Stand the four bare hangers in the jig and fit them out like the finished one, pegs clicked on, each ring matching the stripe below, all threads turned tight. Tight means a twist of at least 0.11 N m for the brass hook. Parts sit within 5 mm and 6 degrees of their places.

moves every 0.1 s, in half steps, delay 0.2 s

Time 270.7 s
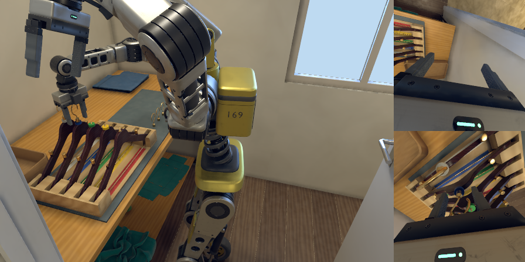C533 R385642480500600500540500592055e436590531 L429555381478592468478463410110e491530353

R500500500500380500500
R500500500498388499500e502494501
R500500500498420499500
R500498500500458500460
R500500500500482500460
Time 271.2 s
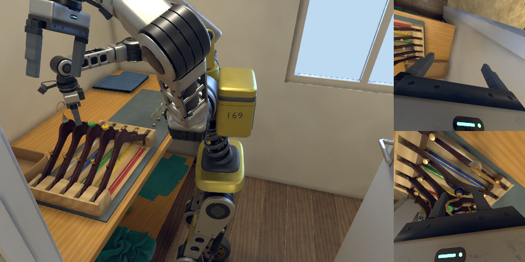C533 R385642480500600500444500583055e436589531 L429555381478592468478463410110e491531353

R500500500500494500460
R500500500500500500477
hold
hold
R500500500500508500500
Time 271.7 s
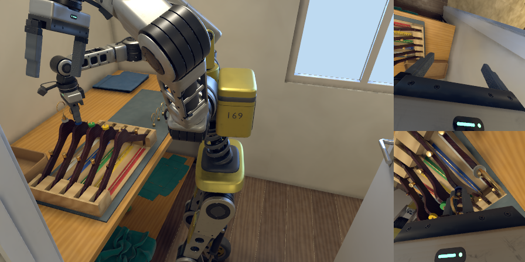C533 R385642480500600500438500578013e436589531 L429555381478592467478463410110e491531353

R500500500500546500500
R500500500500588500500
R500500500500606500500
R500500500500610500500e498498499
R500500500502610501500
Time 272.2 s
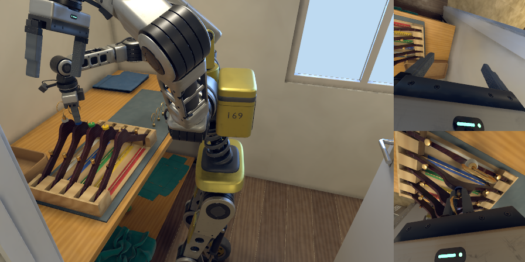C533 R385642479500600500497500600013e436590531 L429555381478592467478463410110e491531353

R500500500502610501500
R500500500500610500500e500498500
R499500502500610500500
R499500502500610500500
R500500500500610500500e500496497 Le500502500
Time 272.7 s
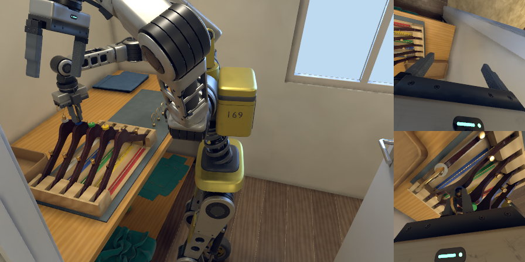C533 R385642479500600500578500562013e436590531 L429555381478592467478463410110e491530353

R500500500500610500500
R500500500501610498500
R500500500501610498500
R502500501500606500500e498492499
R502500501500576500500
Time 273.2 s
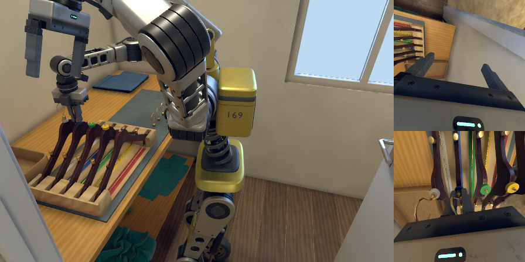C533 R385642479500600500594500465013e436590530 L429555381478592468478463410110e491531353

R500500500500542500500
R500500500500520500500
hold
hold
R500500500501504498533
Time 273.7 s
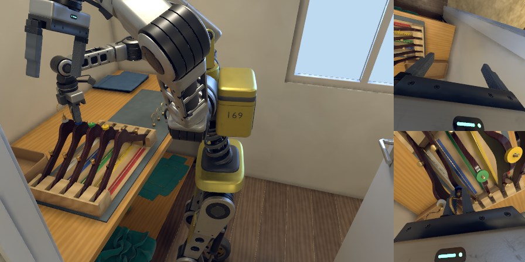C533 R385642479500600500575500434013e436589531 L429555381478592467478463410110e491531353

hold
R500500500500502500500
hold
R500498503
R505488516
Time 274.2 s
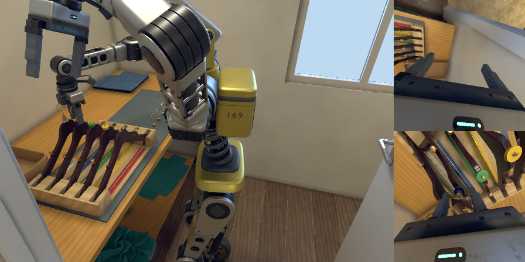C533 R385642480500600500574500432046e436589531 L429555381478592467478463410110e491531353

R512476534
R524466558
R539464574500498500478
R561488579500494500500
R579522572498488499500
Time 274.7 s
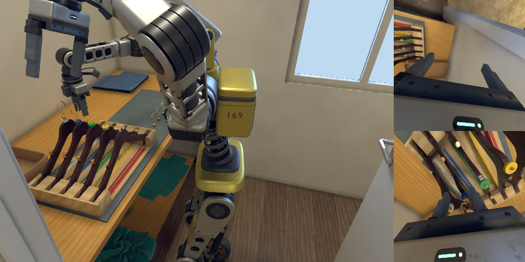C533 R392635493499600500574501433026e441586542 L429555381478592468478463410110e491531353

R586550565500482497500
R585564557501480498500e565526574
R583572553501478498500e568522566
R580576550500478500500
R580578547501478498500
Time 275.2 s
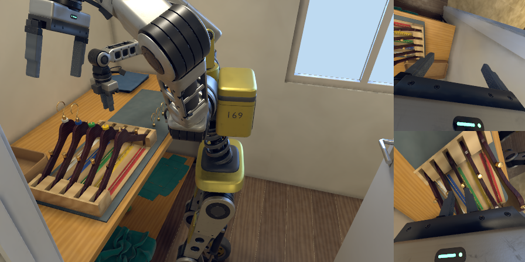C533 R413648508500600500584500445024e459592564 L429555381478592468478463410110e491531353

R580578547501478498500
R580576547498478499500
R581574549498478499500
R580570547500482500500
R573564543500486500500
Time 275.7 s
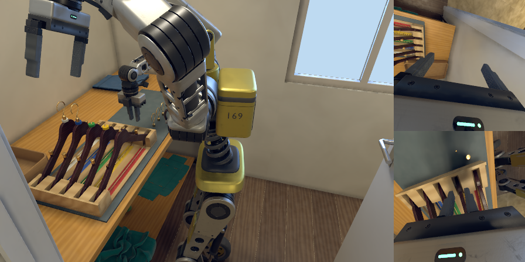C533 R435669521500600500593500464024e479599576 L429555381478592468478463410110e491531353

R548556529
R524548515
R508528506
hold
hold
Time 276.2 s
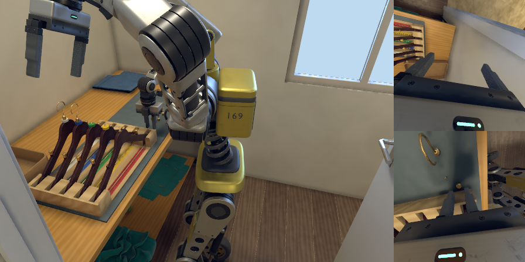C533 R446683528500600500595500470024e490601579 L429555381478592467478463410110e491531353

hold
R498500499500498500500
R497514500
R497536500
R499548502e482514491
R499544502e483512492
R499530502e489510494
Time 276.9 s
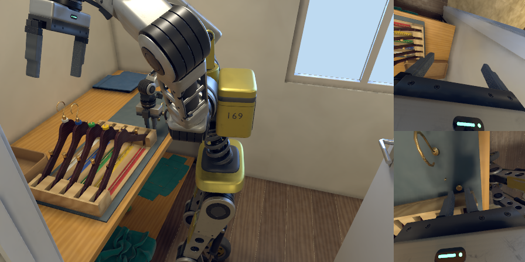C533 R446688528500600500596500471024e488603578 L429555381478592467478463410110e491531353

R500516500e494504498
R500504500500500500476
hold
hold
hold
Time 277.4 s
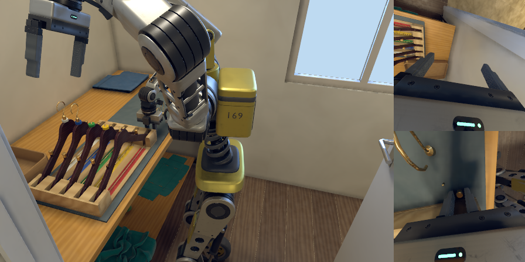C533 R445693528500600500596500471013e486604577 L429555381478592467478463410110e491531353

R500488500
R500468500
R498438496
R496406489
R494388475
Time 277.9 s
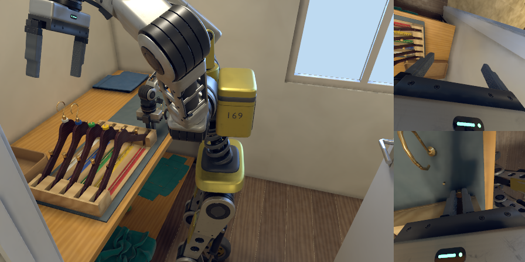C533 R445686528500600500596500471013e488602578 L429555381478592467478463410110e491531353

R490382460
R483388442
R478398423e421472475
R474410408
R470422397
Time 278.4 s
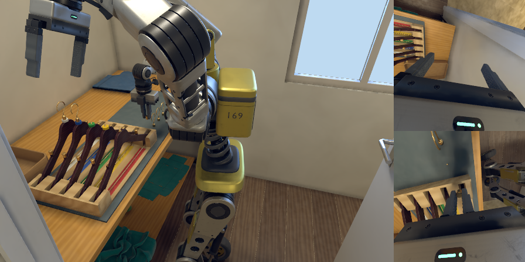C533 R442656515500600500596500471013e480595576 L429555381478592467478463410110e491531353

R469436392
R468446386
R466454382
R466460379e413470392
R465472376
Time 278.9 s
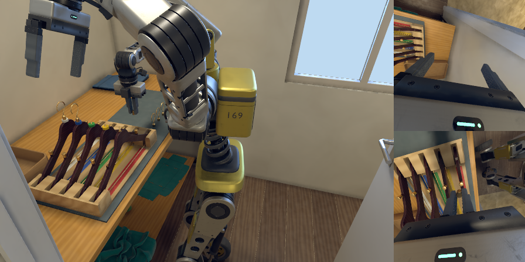C533 R434640489501600500596499471013e450588555 L429555381478592467478463410110e491531353

R465482374
R465500376499500502500
R466522379
R469554394
R477584420e486538422
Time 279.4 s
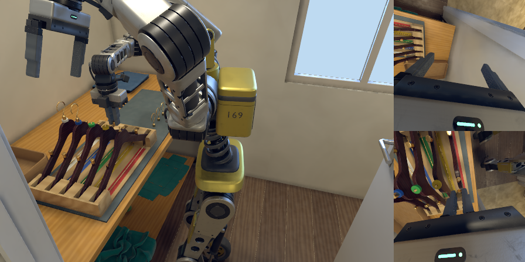C533 R423636452501600500596499470013e434585523 L429555381478592467478463410110e491530353

R484592451499500502500e494540451
R491578478
R498554496
R499524502
hold
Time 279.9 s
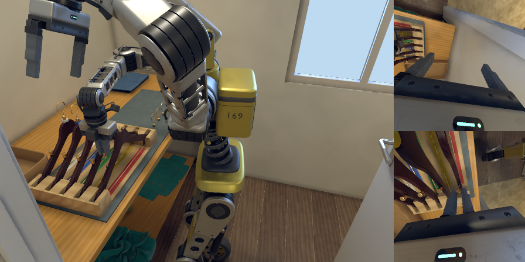C533 R420655440500600500595500470013e432595510 L429555381478592468478463410110e491531353

hold
R500500500
R500506500
R502516501
R502520501
R500518500
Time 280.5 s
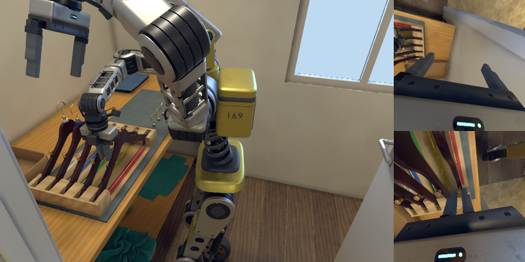C533 R420657440500600500596500470013e432596511 L429555381478592467478463410110e491531353

R500516500
R500512500
R500508500
R500508500
R500508500
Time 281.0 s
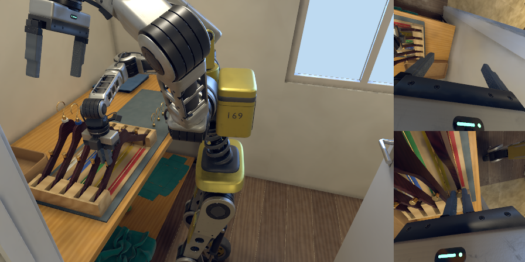C533 R420662440500600500596500470013e432598510 L429555381478592467478463410110e491531353

hold
hold
R500510500
R500514500
R502508501
R502502501
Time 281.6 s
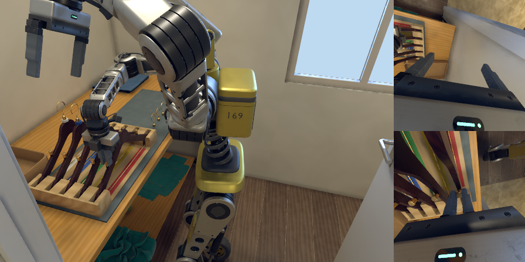C533 R420662440500600500596500470013e432599510 L429555381478592467478463410110e491531353

R499500502
R499500502500500500510
hold
R502500501
hold
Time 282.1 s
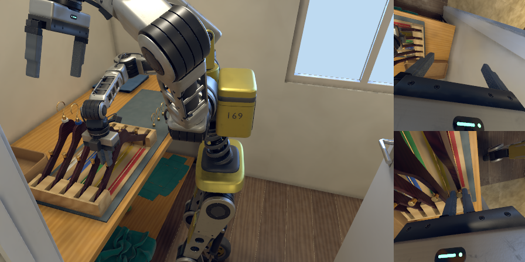C533 R420662440500600500596500470023e432599511 L429555381478592468478463410110e491531353

R500496500
R500482500
R500470500
R500476500
R500488500
hold
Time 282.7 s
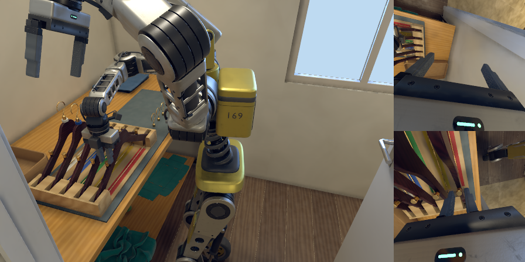C533 R420658440500600500596500471023e432596511 L429555381478592467478463410110e491531353

hold
R500500500500500500477
hold
hold
hold
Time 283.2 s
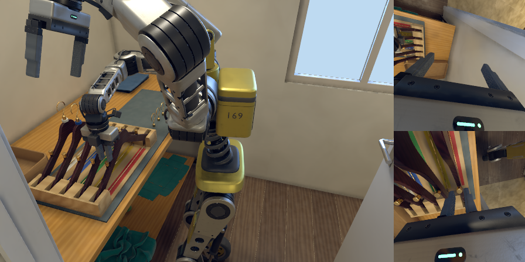C533 R420657440500600500596500470000e432596511 L429555381478592467478463410110e491531353

R500502500
R500506500
R500512500
R500516500
R500518500
R500516500
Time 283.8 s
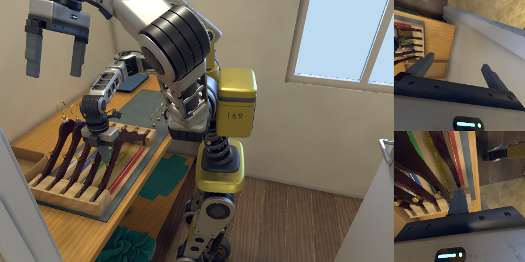C533 R420659440500600500596500470000e432597511 L429555381478592467478463410110e491531353

R500522500
R500528500
R500526500
R500528500
hold
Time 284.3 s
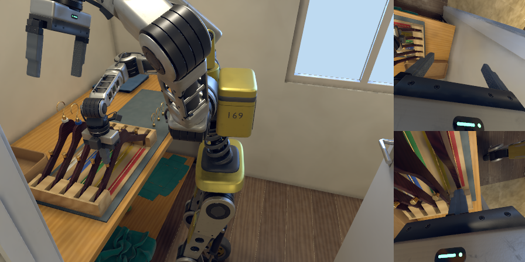C533 R420661440499600500596501470000e432598511 L430555381478592467478463410110e491531353

hold
R500512500
R500494500501500498524e500490500
R500472500e499478502
R500448503500500500520e498466506
R502420517
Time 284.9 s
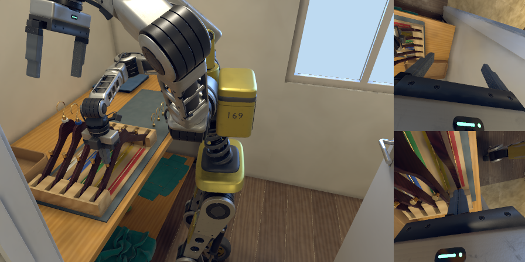C533 R420660440500600500596500470024e432596510 L429555381478592467478463410110e491530353

R502400534
R506402562
R509416587
R514440608
R518462619e539484612
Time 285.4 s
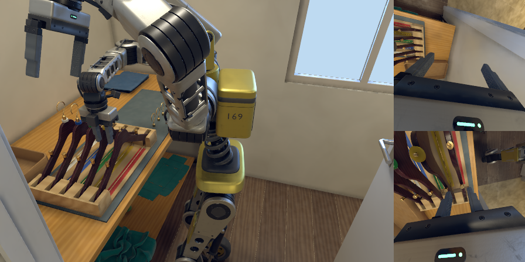C533 R421635453500600500595500470035e434584524 L429555381478592468478463410110e491531354

R519480624e551492616
R522496627e562504614
R525510626e573518610
R525518626e585522604
R528524626e596522595
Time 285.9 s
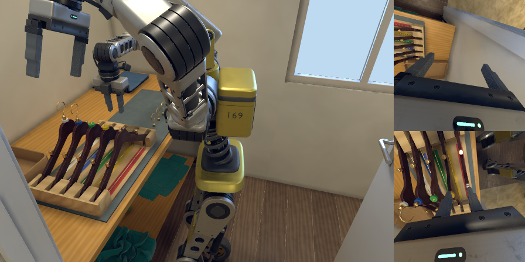C533 R426630482500600500596500470035e449584554 L429555381478592467478463410110e491530353

R530528623e608520589
R533532620
R531536618
R534540618
R535540616
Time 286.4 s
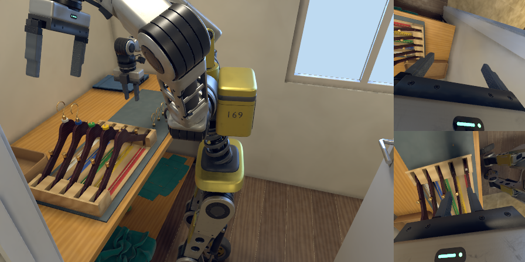C533 R435637516500600500596500471035e479590576 L429555381478592467478463410110e491530353

R536542615500500500500
R538544616
R541544616
R540544613
R541544611e576498492
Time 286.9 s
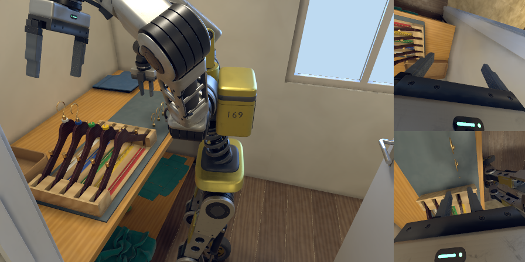C533 R445648548500600500596500470035e512591581 L429555381478592468478463410110e491530353

R544544611e566500489
R547544610e557498488
R547544610e544494488
R550544610e532498491
R550542610
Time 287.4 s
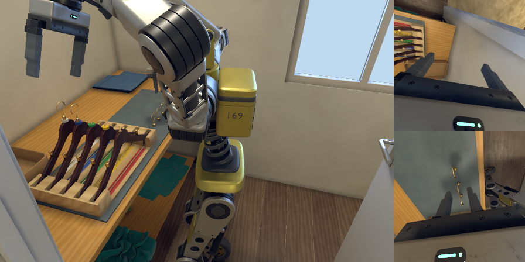C533 R457660578500600500596500470035e529590578 L429555381478592468478463410110e491531353

R551540609
R554540608
R557538608
R558536606
R559534605
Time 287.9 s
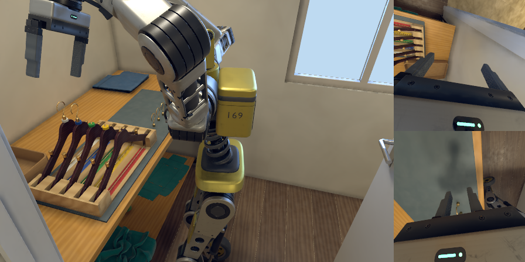C533 R472672608500600500595500470035e531590577 L429555381478592468478463410110e491531353

R555534597
R539538567
R521538538
R508522516
R502506504
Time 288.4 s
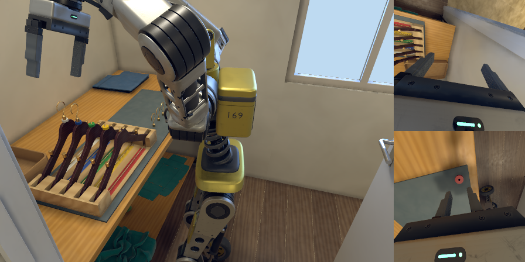C533 R485682631500600500596500471035e521592580 L429555381478592468478463410110e491531353

hold
R500500500
R500504500
R500524500
R500544500
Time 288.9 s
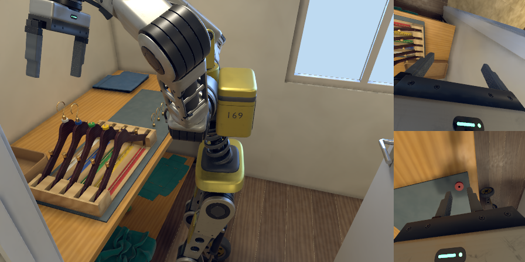C533 R486684632500600500596500471035e520593580 L429555381478592467478463410110e491531353

R499548502
R499540502
R500524500
R501510498500500500465
hold
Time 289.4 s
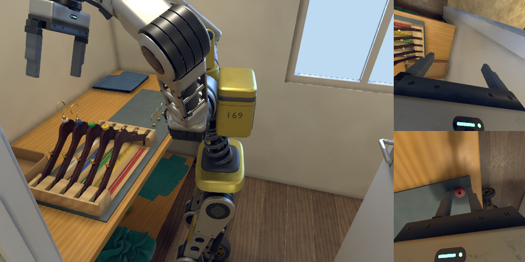C533 R486694632500600500596500471035e512596581 L429555381478592467478463410110e491531353

hold
hold
R498498499
R495482494
R489464484
R472458454500498500500
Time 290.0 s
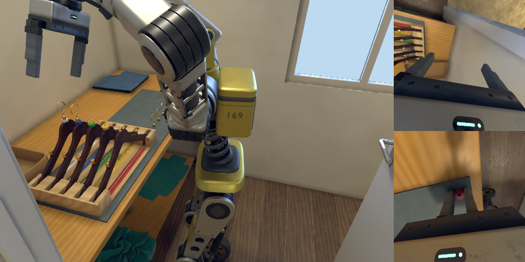C533 R486693632500600500596500471023e513595581 L429555381478592467478463410110e491531353

R452458421500494500500
R438458403500484500500
R438458396500474500500
R441458393498468499500
R442456391498464499500
